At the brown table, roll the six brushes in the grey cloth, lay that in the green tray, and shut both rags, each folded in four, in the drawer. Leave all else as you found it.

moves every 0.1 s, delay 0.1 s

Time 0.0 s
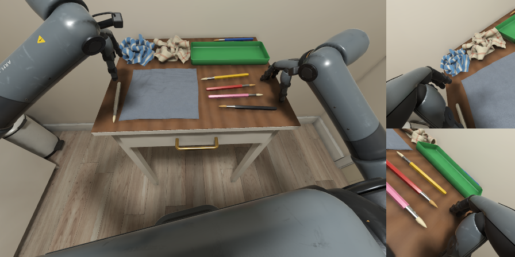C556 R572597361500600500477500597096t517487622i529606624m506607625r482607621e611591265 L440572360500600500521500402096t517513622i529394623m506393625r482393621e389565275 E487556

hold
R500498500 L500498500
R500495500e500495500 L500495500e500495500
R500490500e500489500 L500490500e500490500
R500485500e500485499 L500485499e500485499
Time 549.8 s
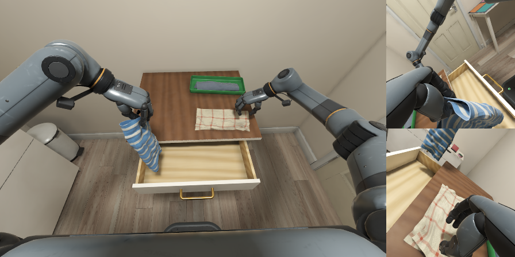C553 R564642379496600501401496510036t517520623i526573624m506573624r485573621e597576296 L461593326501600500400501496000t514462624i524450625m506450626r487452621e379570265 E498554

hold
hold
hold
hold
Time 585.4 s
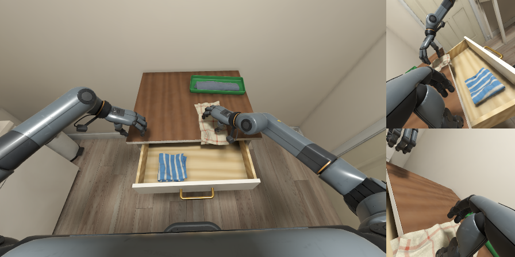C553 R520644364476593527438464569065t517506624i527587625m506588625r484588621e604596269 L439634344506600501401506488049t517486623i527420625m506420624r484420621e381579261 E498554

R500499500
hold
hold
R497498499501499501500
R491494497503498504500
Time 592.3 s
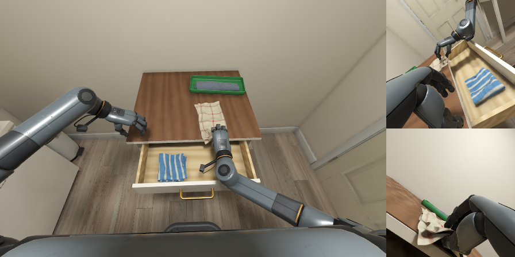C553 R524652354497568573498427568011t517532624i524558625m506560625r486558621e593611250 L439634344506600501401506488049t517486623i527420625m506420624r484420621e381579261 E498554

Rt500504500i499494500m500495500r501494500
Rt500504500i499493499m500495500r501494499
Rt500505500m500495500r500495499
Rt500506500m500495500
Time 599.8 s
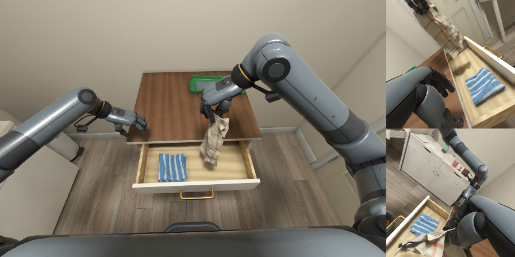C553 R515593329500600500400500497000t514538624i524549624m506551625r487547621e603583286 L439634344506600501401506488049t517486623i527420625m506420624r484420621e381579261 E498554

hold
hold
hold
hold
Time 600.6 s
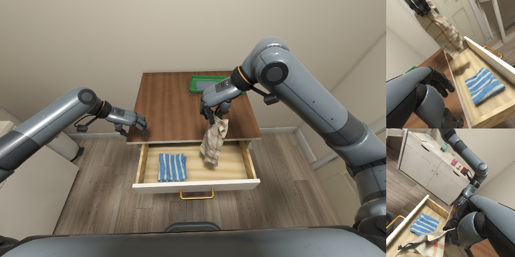C553 R515595329500600500400500500000t514538624i524549624m506551625r487547621e604584285 L439634344506600501401506488049t517486623i527420625m506420624r484420621e381579261 E498554

R500516500500508500500
R500517500500508500500
R500517500500509500500
R499518500500510500500
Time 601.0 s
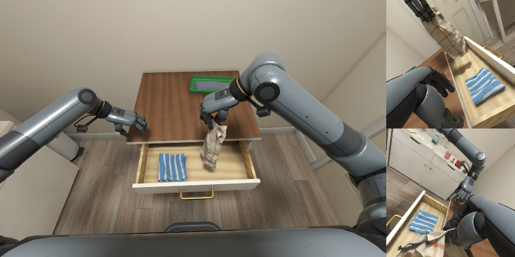C553 R515602329500600499401500513000t514538624i524549625m506551625r487547621e605586280 L439634344506600501401506488049t517486623i527420625m506420624r484420621e381579261 E498554

R499518499500509500500
R500517499501509500500
R500518500501509500500
R500518500500509500500
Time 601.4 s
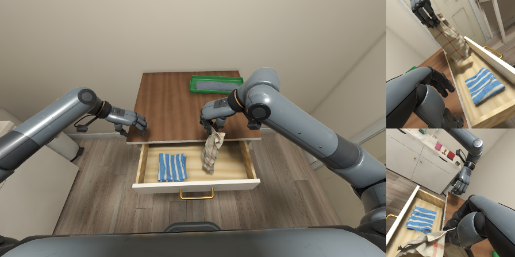C553 R515610329500600500404500527000t514538624i524549625m506551625r487547621e607589275 L439634344506600501401506488049t517486623i527420625m506420624r484420621e381579261 E498554

R500518500500509500500
R500517500500508500500
R499515499500507500500
R499511499501506500500
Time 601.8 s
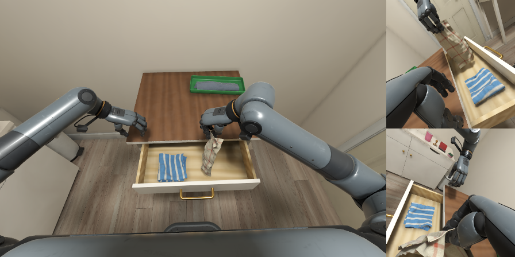C553 R514617329500600499407500537000t514538624i524549625m506551625r487547621e607592271 L439634344506600501401506488049t517486623i527420625m506420624r484420621e381579261 E498554

R500507500501504500500
R501505500500503500500
hold
hold
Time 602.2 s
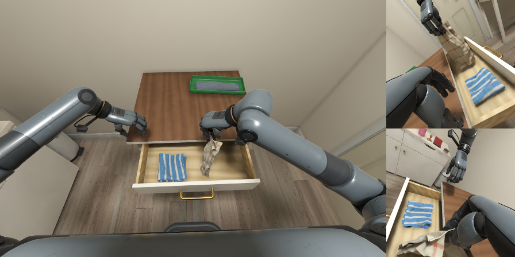C553 R514621329500600500410500544000t514538624i524549625m506551625r487547621e606594268 L439634344506600501401506488049t517486623i527420625m506420624r484420621e381579261 E498554

hold
hold
hold
hold
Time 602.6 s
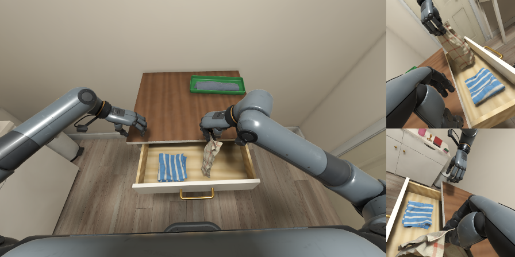C553 R514621329500600500410500544000t514538624i524549625m506551625r487547621e606594268 L439634344506600501401506488049t517486623i527420625m506420624r484420621e381579261 E498554

hold
hold
hold
hold
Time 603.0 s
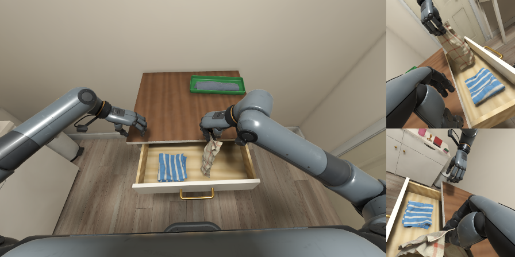C553 R514621329500600500410500544000t514538624i524549625m506551625r487547621e606594268 L439634344506600501401506488049t517486623i527420625m506420624r484420621e381579261 E498554

hold
hold
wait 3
R501503500
R503506501
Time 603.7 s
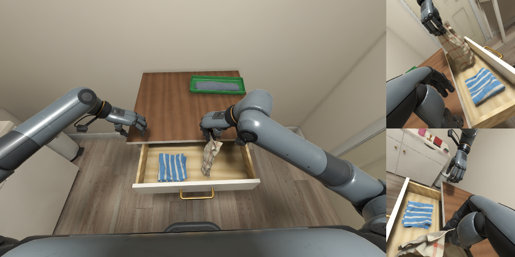C553 R514621329500600500410500544000t514538624i524549625m506551625r487547621e606594268 L439634344506600501401506488049t517486623i527420625m506420624r484420621e381579261 E498554

R507510501500499499500
R510513501
R512515500500498500500
R513514500500497501500
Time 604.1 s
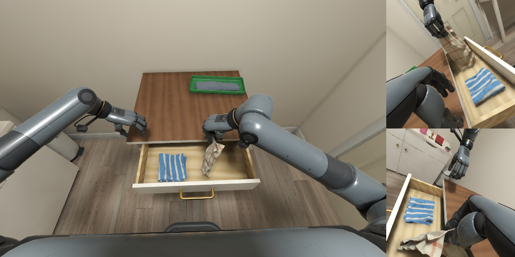C553 R518626329501600500410501543000t514538624i524549625m506551625r487547621e608594266 L439634344506600501401506488049t517486623i527420625m506420624r484420621e381579261 E498554

R514514500501496501500
R514515500501496502500
R514515500501495503500
R514515500501495503500
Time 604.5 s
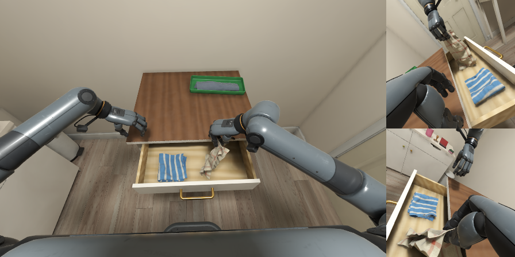C553 R523632329498600501407498537000t514538624i524549625m506551625r487547621e611593261 L439634344506600501401506488049t517486623i527420625m506420624r484420621e381579261 E498554

R514514501501495503500
R515514500501494503500
R515513500501494503500
R515513500501495503500
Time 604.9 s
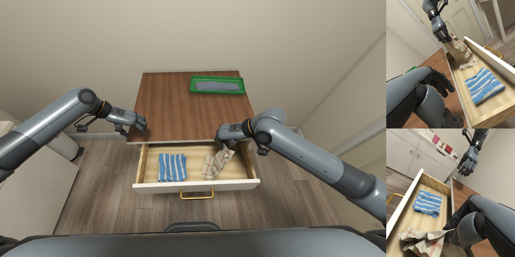C553 R530638329493600502405493529000t514538624i524549624m506551625r487547621e614591256 L439634344506600501401506488049t517486623i527420625m506420624r484420621e381579261 E498554

R515513500500495502500
R515513500500494502500
R515513501501494502500
R516513501501495502500
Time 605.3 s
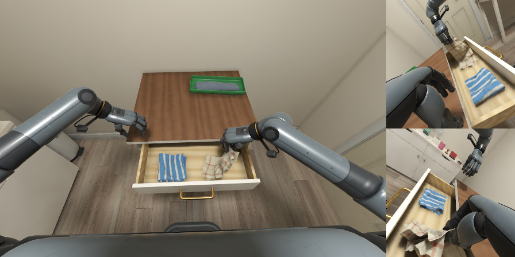C553 R535643330490599502403489522000t514538624i524549624m506551625r487547621e615589254 L439634344506600501401506488049t517486623i527420625m506420624r484420621e381579261 E498554

R516512500500495502500
R516511500500495501500
R516511500500495500500
R517511501500495500500
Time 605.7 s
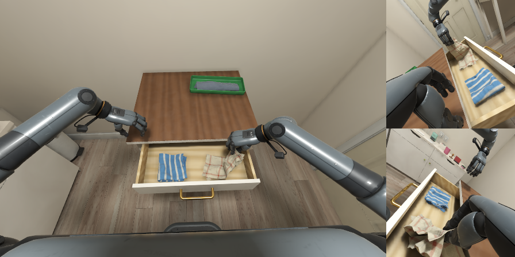C553 R543649330487599502402487513000t514538624i524549624m506551625r487547621e616588253 L439634344506600501401506488049t517486623i527420625m506420624r484420621e381579261 E498554

R517510501500495500500
R517509501500495500500
R517509500500496500500
R517509500500496500500
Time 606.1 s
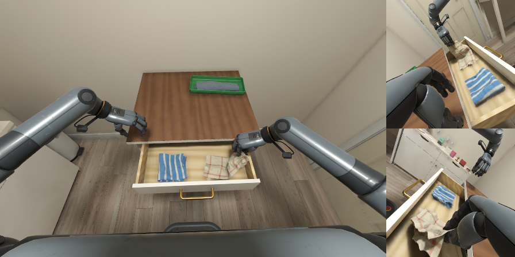C553 R551654330486599501401486506000t514538624i524549624m506551625r487547621e616588253 L439634344506600501401506488049t517486623i527420625m506420624r484420621e381579261 E498554

R514508500499496500500
R511507501500497500500
R508505500500498499500
R505503500
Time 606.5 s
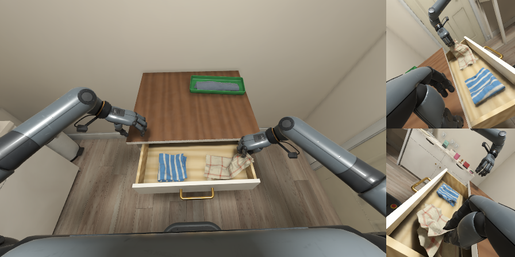C553 R556657330486599500401486501000t514538624i524549624m506551625r487547621e616589254 L439634344506600501401506488049t517486623i527420625m506420624r484420621e381579261 E498554

hold
hold
hold
hold
hold
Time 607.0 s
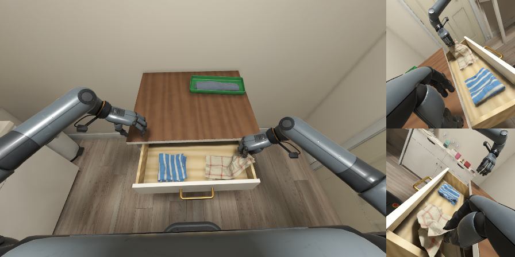C553 R557658330487599500401487501000t514538624i524549624m506551625r487547621e616588254 L439634344506600501401506488049t517486623i527420625m506420624r484420621e381579261 E498554

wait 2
R503500500
R505500500500499501500
R508500500
R510500500
R512501500
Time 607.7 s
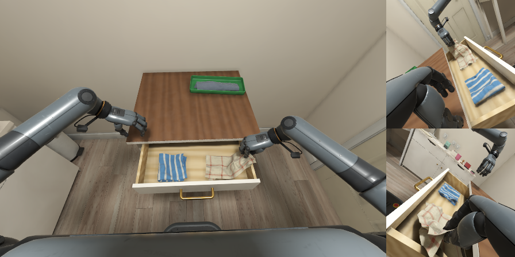C553 R559658330486599500401486500000t514538624i524549624m506551625r487547621e616588254 L439634344506600501401506488049t517486623i527420625m506420624r484420621e381579261 E498554

R512501500
R511500500
R509500500
R506501500
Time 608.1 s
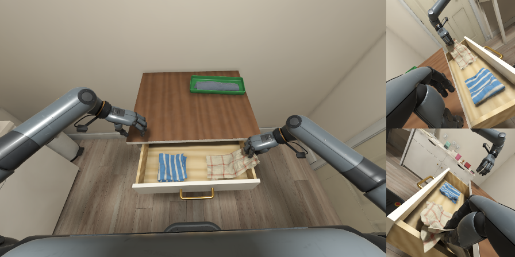C553 R564658331486599500401486500000t514538624i524549624m506551625r487547621e617587253 L439634344506600501401506488049t517486623i527420625m506420624r484420621e381579261 E498554

R503500500
hold
R501500500
R500500500
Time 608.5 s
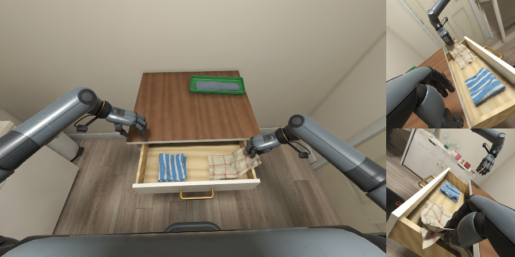C553 R566658331486599500401486500000t514538624i524549624m506551625r487547621e617587253 L439634344506600501401506488049t517486623i527420625m506420624r484420621e381579261 E498554

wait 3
R497501500500500499500
R493502499500500498500
R489504499501499496500
R486505498501499494500
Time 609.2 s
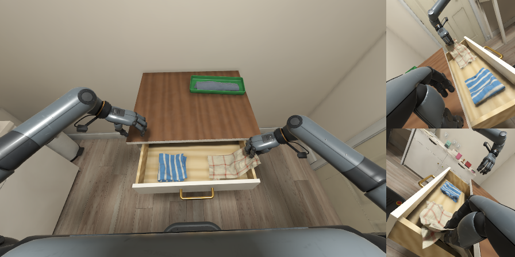C553 R565659330487599500401487500000t514538624i524549624m506551625r487547621e617587253 L439634344506600501401506488049t517486623i527420625m506420624r484420621e381579261 E498554

R484506498500499492500
R484507498500499491500
R484507498500499490500
R485507498500500489500
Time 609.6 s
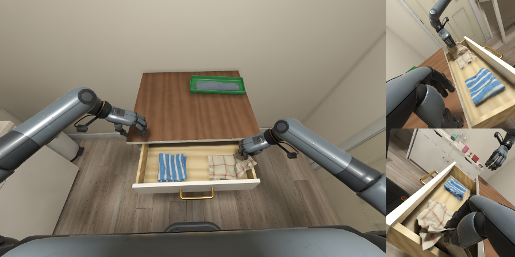C553 R559661330497600500400497498000t514538624i524549624m506551625r487547621e616588255 L439634344506600501401506488049t517486623i527420625m506420624r484420621e381579261 E498554

R485507498501500489500
R485507499501499489500
R485508498500499489500
R485508498500499489500
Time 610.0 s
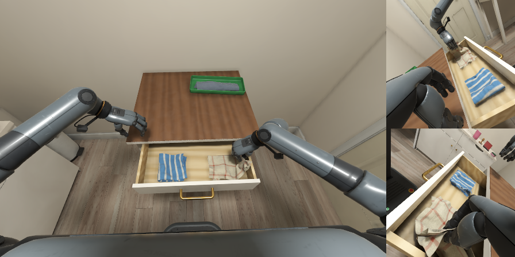C553 R553664329513599501401513498000t514538624i524549624m506551625r487547621e613590259 L439634344506600501401506488049t517486623i527420625m506420624r484420621e381579261 E498554

R485509498500500489500
R485509498501500489500
R485509499501500489500
R485509499501500489500
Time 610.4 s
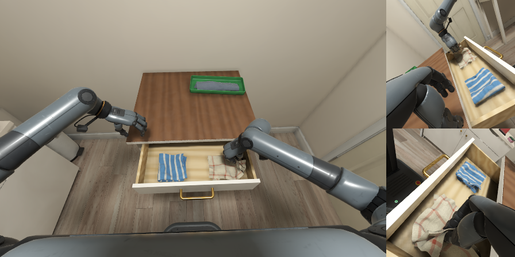C553 R547668328532595501405532497000t514538624i524549624m506551625r487547621e608594265 L439634344506600501401506488049t517486623i527420625m506420624r484420621e381579261 E498554

R485509498500500489500
R485509498500500489500
R485509499501500489500
R484509499501500489500
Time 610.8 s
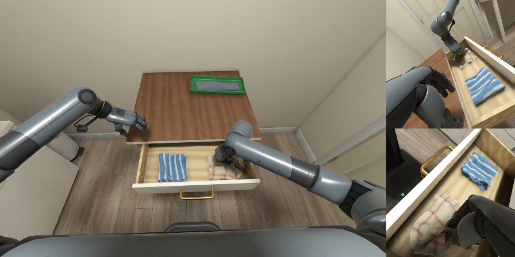C553 R541672328547588502412547497000t514538624i524549624m506551625r487547621e601599270 L439634344506600501401506488049t517486623i527420625m506420624r484420621e381579261 E498554

R484508499500500489500
R484508499500500489500
R484508499500500490500
R484508499501500493500
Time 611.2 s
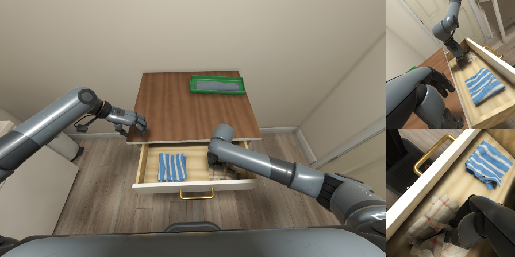C553 R534676327561579502421561497000t514538624i524549624m506551625r487547621e591603277 L439634344506600501401506488049t517486623i527420625m506420624r484420621e381579261 E498554

R486506499501500495500
R489505499500500496500
R493503499
R495502499500500499500
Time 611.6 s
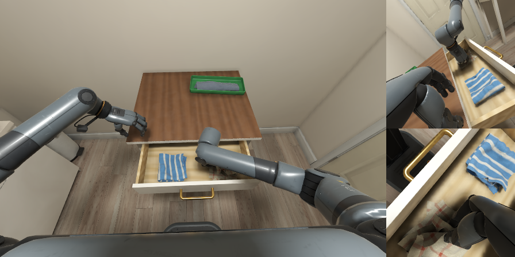C553 R529678327568573502427568498000t514538624i524549624m506551626r487547621e583605280 L439634344506600501401506488049t517486623i527420625m506420624r484420621e381579261 E498554

R498501500
hold
hold
hold
R497501500
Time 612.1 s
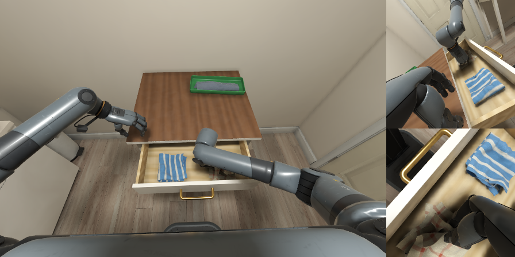C553 R527679327569572502428569498000t514538624i524549624m506551626r487547621e582606281 L439634344506600501401506488049t517486623i527420625m506420624r484420621e381579261 E498554

R494501499
R492501499
R493502500
R495502500500499501500
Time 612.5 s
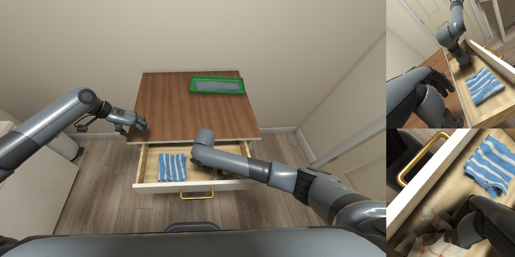C553 R525680327569572502428569498000t514538624i524549624m506551626r487547621e580606281 L439634344506600501401506488049t517486623i527420625m506420624r484420621e381579261 E498554

R496502500
R499501499500500502500
R500501500500500503500
R501501500500500506500t504517494i499492497m500496497r500503501
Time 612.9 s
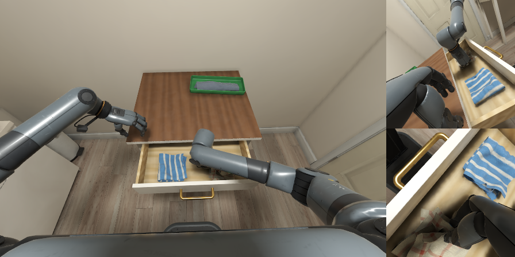C553 R524680327567574503426568498000t514538624i524549624m506551626r487547621e579606281 L439634344506600501401506488049t517486623i527420625m506420624r484420621e381579261 E498554

R501500500499500508500t503510497i500499499m500499498r500504500
R501498500499500510500t503498499i501508500m500507499r499511501
R500498500500500511500t503502499i501506501m500501499r500504500
R499498500500500511500t503497500i501509499m500506500r499507500
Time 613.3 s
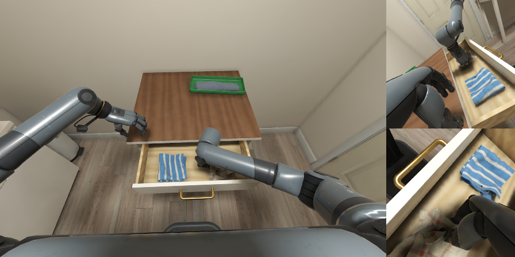C553 R523680327557582502418557497000t515538623i524553625m506555625r487555621e583606279 L439634344506600501401506488049t517486623i527420625m506420624r484420621e381579261 E498554

R498498500500500511500t501498500i500505499m500502500r500502500
R497499500500500511500t500492500i501507499m500507500r499507500
R496500500500500512500t500497500i500501500m500502500r500502500
R497500500499500512500t500493500i500505500m500507500r499507500
